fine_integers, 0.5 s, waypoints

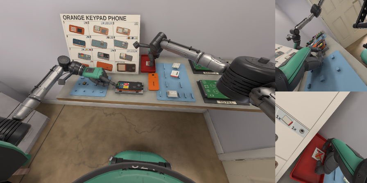R 690 -27 9, 0 0 -100, 100 2 0, 27, tips 17 18 107, 17 75 108, 6 45 63, -10 43 56, -22 41 51. L 484 220 -6, 1 -42 -91, 1 91 -42, 0, tips 33 -78 94, 29 -114 121, 6 -40 64, -10 -38 59, -22 -37 55. Base. Head 5 46. Camera 134 10 430, 59 6 -80, 8 -100 -1
69017,-2670,864,21992,22426,-17,2671,1727,1810,10668,1713,7481,10765,627,4483,6258,-1026,4260,5596,-2216,4131,5107,48413,21962,-608,73,30520,-6805,0,3309,-7789,9440,2896,-11379,12083,563,-3995,6402,-992,-3760,5872,-2207,-3723,5459,0,0,0,838,8045

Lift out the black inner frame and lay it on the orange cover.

63080,-2198,6214,21996,22395,-83,3120,1618,1464,10766,1616,7828,10764,627,4389,7394,-1020,4145,6335,-2123,3931,5738,48420,22187,-653,30,30547,-6546,0,3330,-7850,9469,2866,-12598,11346,540,-4025,6431,-1010,-3785,5883,-2144,-3744,5466,-3,-4,3,836,8043
